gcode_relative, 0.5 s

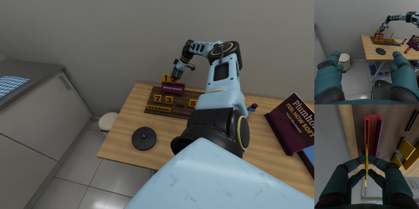R 405 -694 970, 32 12 -94, -44 90 -3, 1, tips 19 -8 131, 19 9 131, -19 9 131, -19 -8 131. L 454 261 1114, 19 -95 -26, -95 -24 18, 112, tips 19 66 131, 19 -66 131, -19 -66 131, -19 66 131. Base. Head -54 47. Camera 99 -65 1426, 40 -55 -73, -81 -59 0

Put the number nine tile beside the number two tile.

T1 G91 G1 X-15.6 Y0.1 Z30.6 A0.1 B0.4 C0.0 S31.5
T1 M100 (thumb) 0.0 -16.5 0.2
T1 M100 (index) 0.0 15.0 0.5
T1 M100 (middle) 0.0 14.3 0.5
T1 M100 (ring) 0.0 -15.1 0.4
